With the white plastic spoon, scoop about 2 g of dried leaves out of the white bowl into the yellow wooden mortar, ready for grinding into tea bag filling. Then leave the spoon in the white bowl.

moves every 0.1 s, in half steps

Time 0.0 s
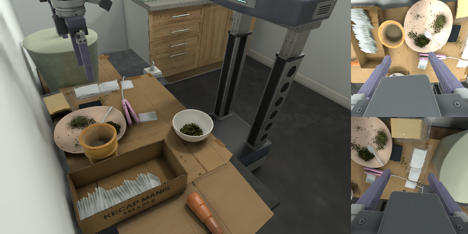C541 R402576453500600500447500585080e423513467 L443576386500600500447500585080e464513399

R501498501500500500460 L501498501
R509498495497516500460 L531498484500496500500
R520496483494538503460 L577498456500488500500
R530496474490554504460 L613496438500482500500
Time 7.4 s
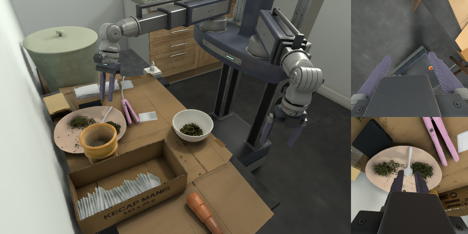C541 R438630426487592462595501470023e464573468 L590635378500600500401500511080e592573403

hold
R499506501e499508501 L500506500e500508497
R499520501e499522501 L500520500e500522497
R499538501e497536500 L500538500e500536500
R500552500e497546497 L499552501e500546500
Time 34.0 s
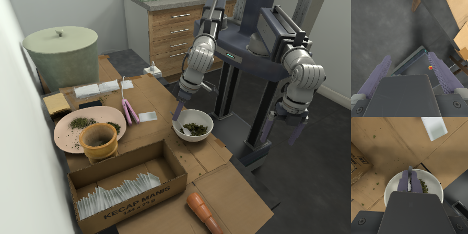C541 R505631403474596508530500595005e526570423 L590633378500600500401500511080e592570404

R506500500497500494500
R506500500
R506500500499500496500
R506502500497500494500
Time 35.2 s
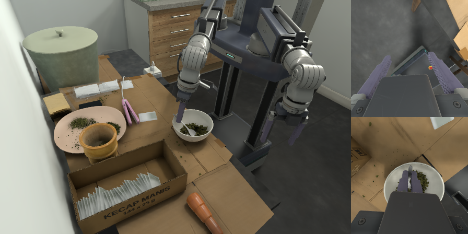C541 R509633402488599503530500595005e523570424 L590633378500600500401500511080e592570403

R501500501496500487500
R501500501497500489500
R504500501497500489500
R504500501496500490500
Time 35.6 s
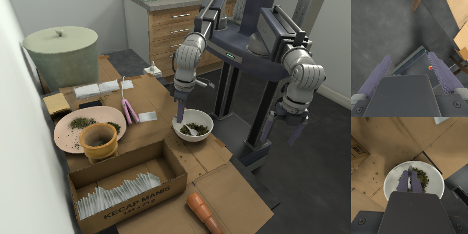C541 R510633402496600501530500595005e519570426 L590633378500600500401500511080e592570403

R503498503496500490500
R503498503496500490500
R504498501497500489500
R504498501497500489500
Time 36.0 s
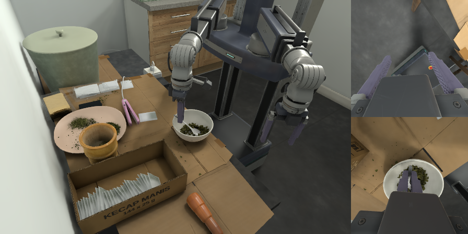C541 R510633402504600499530500595005e516570427 L590633378500600500401500511080e592570404

R504496501496500490500
R504496501496500490500
R504496501496500487500
R500492503493500479500
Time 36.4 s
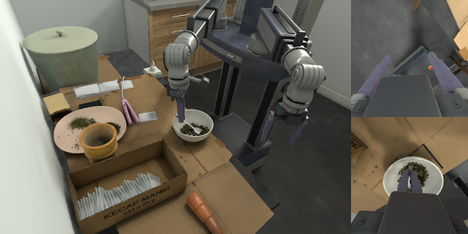C541 R511633402512599496530500595005e513570429 L590633378500600500401500511080e592570403

R496486504489500472500
R493482507489500469500
R491476508489500466500
R489470508489500466500
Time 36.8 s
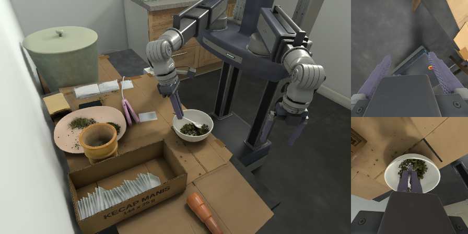C541 R510629404534593489530500595005e501570433 L590633378500600500401500511080e592570403

R487468507489500466500
R491476505493500479500
R494488503497500491500
hold
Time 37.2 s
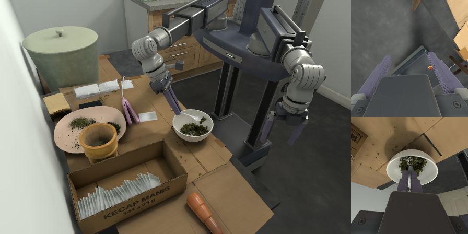C541 R508625404546587485530500595005e491570436 L590633378500600500401500511080e592570404

hold
R501498501
R501496501 L499494501
R500484503e500486500 L500484500e500486497
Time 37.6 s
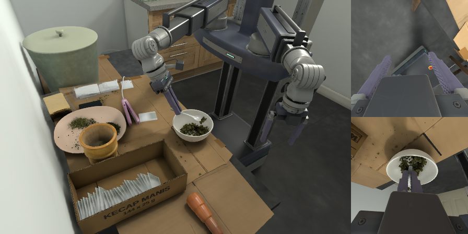C541 R509625404546588485530500595005e492570436 L590633378500600500401500511080e592570404

R499468501e500470500 L500466500e501470499
R499450501e497458500 L500450503e501458499
R500440500e493452501 L500440503e500452500
R499440501e493454501 L499438501e499454499
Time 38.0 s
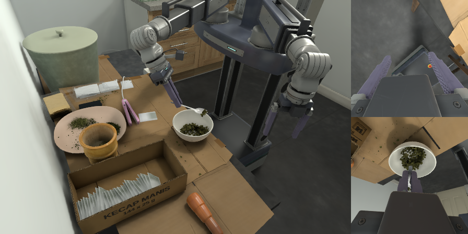C541 R509617404547587485530500595005e491562436 L590625378500600500401500511080e592562404

R499440501e496454501 L499438501e500454497
R499442501e497454500 L499438501e499454499
R499442501e499454501 L499438501e500454497
R499450501e503454500 L500446500e500454497
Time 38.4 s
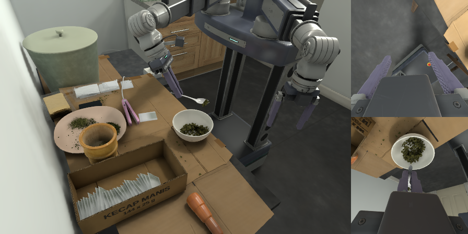C541 R509607404548587485530500595005e491552436 L590615378500600500401500511080e592552404

R499464501e507462499 L500458500e501462499
hold
hold
hold
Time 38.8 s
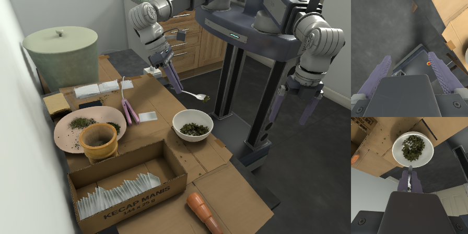C541 R508602404546588485530500595005e492547436 L590610378500600500401500511080e592547403

hold
hold
R490498498500502500500
R476498495500504500500
R453498492500510500500
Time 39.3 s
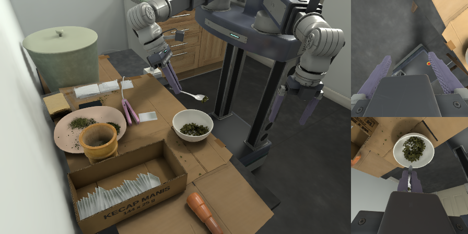C541 R507602404546588485531500595005e490547435 L590610378500600500401500511080e592547403

R432500487500514500500
R413500481501518501500
R403500477501520501500
R400500477500522503500
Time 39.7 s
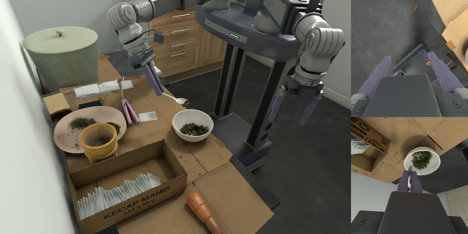C541 R493602400544588481541500591005e477547433 L590610378500600500401500511080e592547403

R400500477500522503500
R400500477500522503500 L500498503
R403500474501522501500
R401502475501522501500
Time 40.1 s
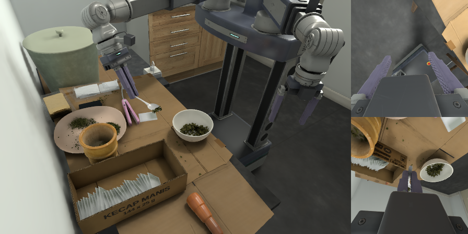C541 R470603394539588474556500583005e461547431 L590610378500600500401500511080e592547403

R404502476500520503500
R403500474500522503500
R404500473501522501500
R403500474501522501500
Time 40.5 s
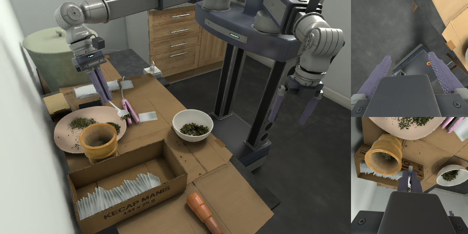C541 R452603389534589470567500574005e445547427 L590610378500600500401500511080e592547403

R409500474500520503500
R431500480500516503500
R458502488501510504500
R480510491508500511500
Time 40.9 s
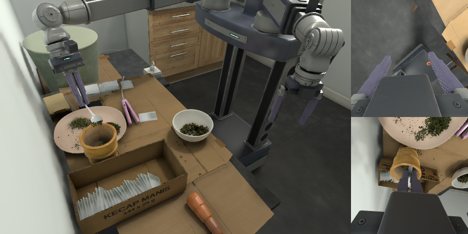C541 R435604384528590467576500565005e435547424 L590610378500600500401500511080e592547403

R492520491515494522500
R500524489523488530500
R504522487526486536500
R505516485528484540500
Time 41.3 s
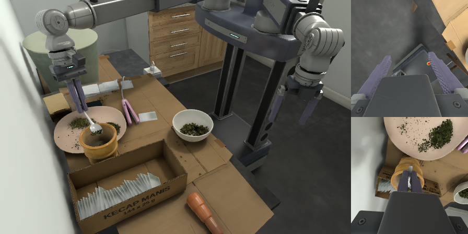C541 R434608382515597479572504569005e443547413 L590610378500600500401500511080e592547403

R505508485528482540500
R506500486528482540500
R506490486529482542500
R507482485529484542500
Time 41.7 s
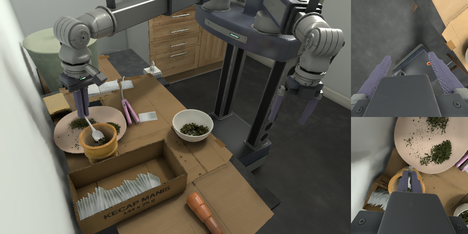C541 R436609378484599501559509580005e459547400 L590610378500600500401500511080e592547403

R509472486529484539500
R512464486529484539500
R513456485529486542500
R517446483526486542500
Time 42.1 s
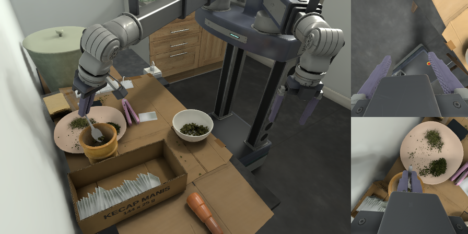C541 R438603375457588517547507588005e476547387 L590610378500600500401500511080e592547403

R520438483525486543500
R523430483525484543500
R526424484525484543500
R529418486523486544500
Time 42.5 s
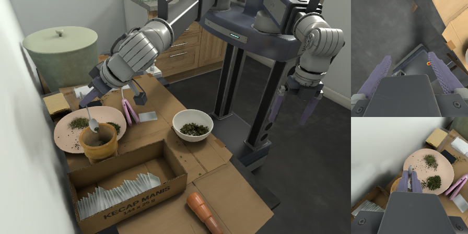C541 R443590371430568524536503593005e494547380 L590610378500600500401500511080e592547403

R531412486520486544500
R533406488519484546500
R533406488518486544500
R520436495511492528500
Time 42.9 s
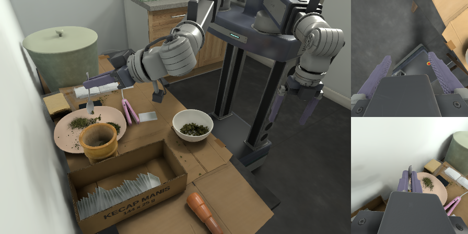C541 R450572368411539524526500597005e511547378 L590610378500600500401500511080e592547404

R507472499
hold
hold
hold
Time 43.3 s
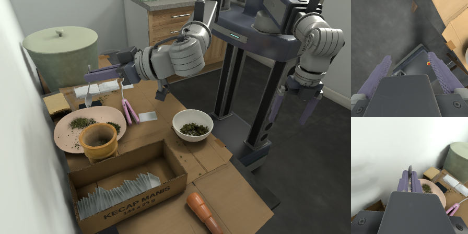C541 R451569368409534523524499597005e513547378 L590610378500600500401500511080e592547404

R515512516499498493500
R536528532497498486500
R558546552495496477500
R574558562492496469500
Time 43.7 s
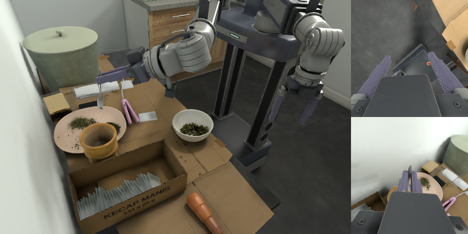C541 R458574373412543521523499597005e518547385 L590610378500600500401500511080e592547404

R581564569492496466500
R584564569494496465500
R584562569494496465500
R582558568494496465500
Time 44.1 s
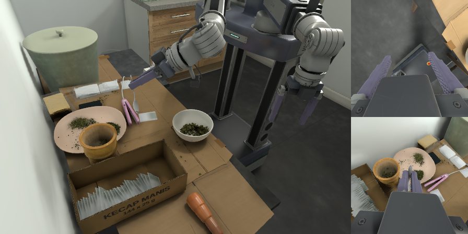C541 R473586385422561516519499598005e527547402 L590610378500600500401500511080e592547404

R582554568492496466500
R585552568492494463500
R584548567492494463500
R582544565494496465500
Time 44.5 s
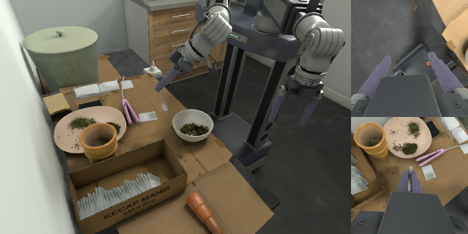C541 R492598401442581509515500599005e533547420 L590610378500600500401500511080e592547403

R568532554495498472500
R550522538496498479500
R525510520
hold
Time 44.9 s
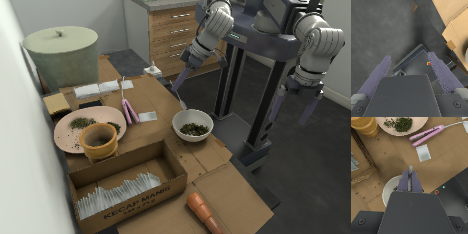C541 R503603409454589506513500599005e536547430 L590610378500600500401500511080e592547403

R500500503
hold
hold
R499502501 L499500501
R499512501e499514501 L499512501e499514499
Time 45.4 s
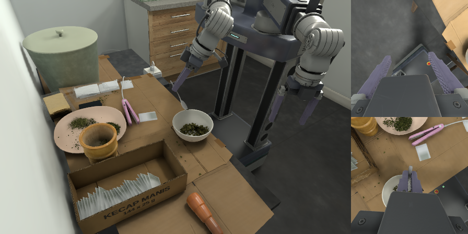C541 R503604409455589506513500599005e536548430 L590611378500600500401500511080e592548403

R499530501e499530501 L499528501e499530499
R499546501e496542501 L499544501e499542499
R499558501e493548501 L499556501e499548499
R499558501500500500500e493548501 L499558501e499548499
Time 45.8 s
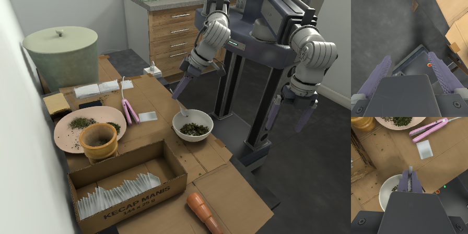C541 R503613409456589506513500599005e535555430 L590619378500600500401500511080e592555403

R499558501e493546501 L499558501e500546500
R499554501e499546501 L499556501e500546500
R499554501e499546501 L499558501e500546500
R499546501e503546500 L499550501e500546500
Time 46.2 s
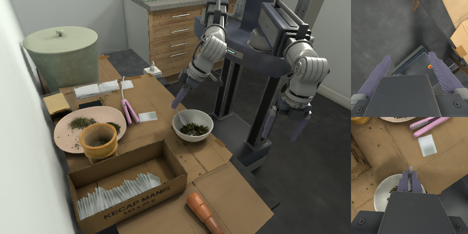C541 R503623409456590506513500599005e535565430 L590629378500600500401500511080e592565403

R499534501e506540500 L499538501e500540500
hold
hold
hold
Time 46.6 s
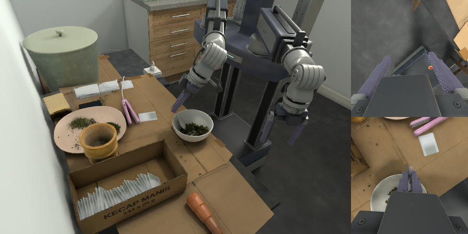C541 R503626409455589506513500599005e535570430 L590633378500600500401500511080e592570403

hold
hold
R500502500499500496500
R501506501497500491500
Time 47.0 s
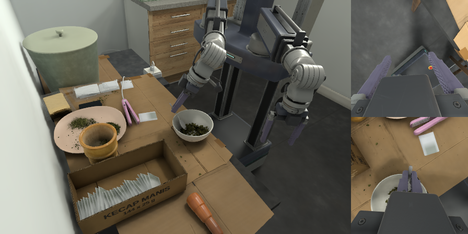C541 R503627409456590506513500599005e535570430 L590633378500600500401500511080e592570403

R501508501497500489500
R501508501497500489500
R501508501499500490500
R501506501499500490500
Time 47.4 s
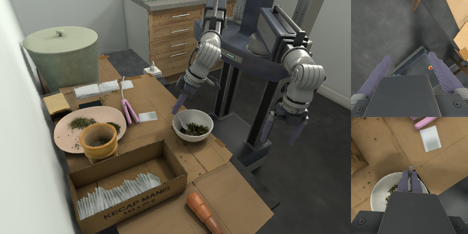C541 R504629409463593505513500599005e532570431 L590633378500600500401500511080e592570403

R501506501499500490500
R503504500499500490500
R503504500499500493500
R506502500499500493500
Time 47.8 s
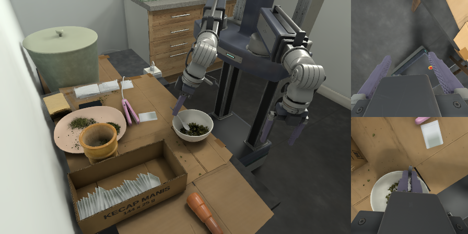C541 R505630409468595504513500599005e530570431 L590633378500600500401500511080e592570403

R506502500499500493500
R506502500499500493500
R504502501500500494500
R504502501500500494500
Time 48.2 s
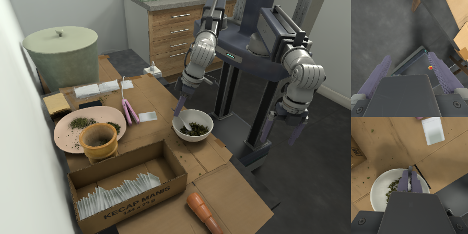C541 R506631409472596503513500599005e528570431 L590633378500600500401500511080e592570403

R506502500499500493500
R506502500
R506502500499500496500
R506502500500500494500
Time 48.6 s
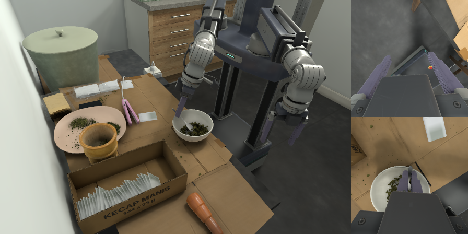C541 R507631409476597503513500599005e528570431 L590633378500600500401500511080e592570403

R506502500499500493500
R506502500
R506500500499500496500
R506500500500500494500
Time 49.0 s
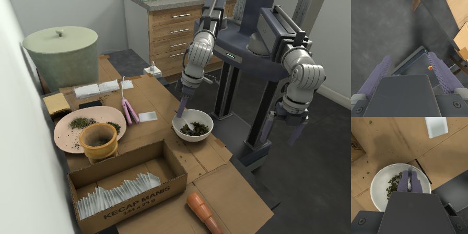C541 R509632408480598502513500599005e527570431 L590633378500600500401500511080e592570403

R506502500499500493500
R504502499497500491500
R503502500499500490500
R503502500499500490500
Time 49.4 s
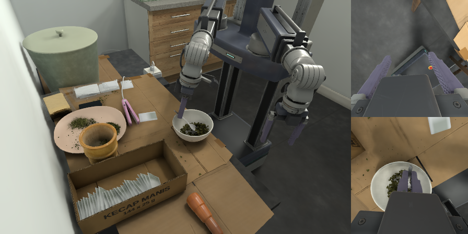C541 R510632408486599502513500599005e525570431 L590633378500600500401500511080e592570403

R503502500497500489500
R500502500499500487500
R500500500499498487500
R503500500497498489500
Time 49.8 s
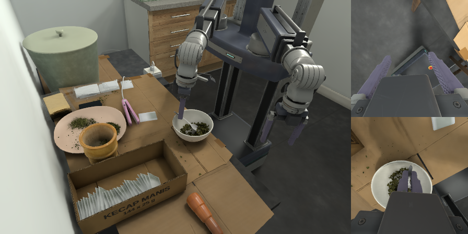C541 R510633408494600500513500599005e521570432 L590633378500600500401500511080e592570403

R503500500499500490500
R503498500499500490500
R504498499499500487500
R504498499497500489500
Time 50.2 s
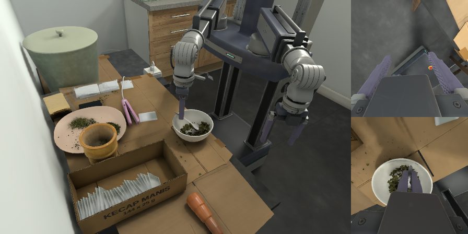C541 R511633407502600499513500599005e518570432 L590633378500600500401500511080e592570403

R504498499497500489500
R504496499499500490500
R501496499500500489500
R501496499499500487500
